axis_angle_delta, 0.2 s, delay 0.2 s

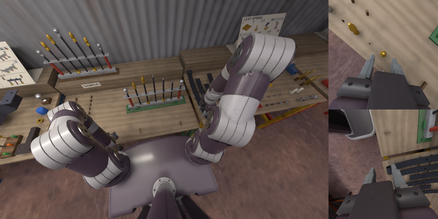R 288 -321 276, -1 0 -100, 100 -2 -1, 46. L 298 327 80, 45 28 -85, 52 -86 -1, 48. Base. Camera 4 -13 899, 48 -9 -87, -19 -98 0

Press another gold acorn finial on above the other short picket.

right position: 0.1 0.0 0.0
left position: 2.4 1.4 -4.6; rotation: -0.50 0.86 0.05 0.1
base: 0.0 0.0 0.0
